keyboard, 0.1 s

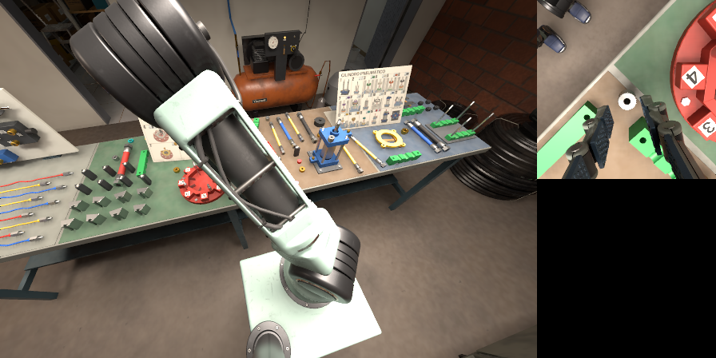R -128 624 413, 0 100 0, -96 0 27, 36. Base. Camera 700, 0 82 58, 100 0 0

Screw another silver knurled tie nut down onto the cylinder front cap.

> f11
